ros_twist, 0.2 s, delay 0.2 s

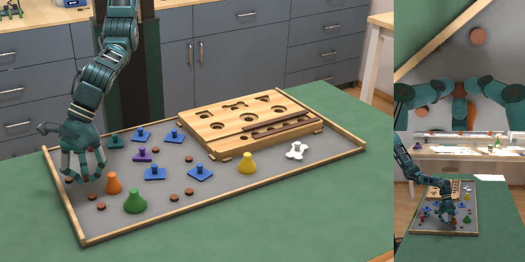R 548 -249 52, 0 0 -100, -49 87 0, 15, tips 0 -16 152, 14 8 151, -14 8 151. Base. Camera 1495 -284 699, -82 28 -50, 33 94 -2

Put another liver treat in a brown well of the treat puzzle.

twist: {linear: {x: -0.098, y: 0.212, z: 0.012}, angular: {x: 0.01, y: 0.01, z: 0.21}}
gripper: {position: 0.000}
thumb: {thumb_x: 0.000, thumb_y: 0.000, thumb_z: 0.000}
index: {index_x: 0.000, index_y: 0.000, index_z: 0.000}
middle: {middle_x: 0.000, middle_y: 0.000, middle_z: 0.000}
cmd_vel: {linear: {x: 0.000, y: 0.000}, angular: {z: 0.00}}
